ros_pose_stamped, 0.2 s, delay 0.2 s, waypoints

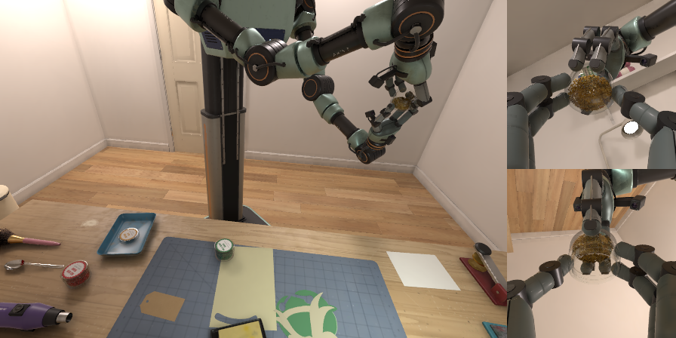R 613 68 415, -10 70 -71, -88 27 39, 40, tips 0 -27 144, 12 32 146, -12 29 146. L 602 76 395, 32 -46 83, -37 -87 -33, 42, tips 0 29 145, 12 -29 146, -12 -30 147. Camera 828 -587 542, -66 55 -51, 62 78 4
right_pose: {position: {x: 0.6126, y: 0.0677, z: 0.4148}, orientation: {x: -0.493, y: 0.782, z: 0.347, w: 0.157}}
right_gripper: {position: 0.0405}
right_thumb: {thumb_x: 0.0000, thumb_y: -0.0272, thumb_z: 0.1440}
right_index: {index_x: 0.0115, index_y: 0.0320, index_z: 0.1463}
right_middle: {middle_x: -0.0115, middle_y: 0.0287, middle_z: 0.1457}
left_pose: {position: {x: 0.6023, y: 0.0759, z: 0.3952}, orientation: {x: 0.205, y: -0.208, z: 0.945, w: 0.150}}
left_gripper: {position: 0.0419}
left_thumb: {thumb_x: 0.0000, thumb_y: 0.0294, thumb_z: 0.1449}
left_index: {index_x: 0.0115, index_y: -0.0292, index_z: 0.1462}
left_middle: {middle_x: -0.0115, middle_y: -0.0300, middle_z: 0.1465}

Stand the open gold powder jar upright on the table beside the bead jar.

right_pose: {position: {x: 0.6131, y: 0.0666, z: 0.4152}, orientation: {x: -0.497, y: 0.781, z: 0.343, w: 0.160}}
right_gripper: {position: 0.0256}
right_thumb: {thumb_x: 0.0000, thumb_y: 0.0013, thumb_z: 0.1331}
right_index: {index_x: 0.0115, index_y: 0.0043, index_z: 0.1384}
right_middle: {middle_x: -0.0115, middle_y: 0.0054, middle_z: 0.1387}
left_pose: {position: {x: 0.6021, y: 0.0766, z: 0.3952}, orientation: {x: 0.204, y: -0.210, z: 0.944, w: 0.150}}
left_gripper: {position: 0.0279}
left_thumb: {thumb_x: 0.0000, thumb_y: 0.0219, thumb_z: 0.1424}
left_index: {index_x: 0.0115, index_y: -0.0237, index_z: 0.1447}
left_middle: {middle_x: -0.0115, middle_y: -0.0240, middle_z: 0.1445}
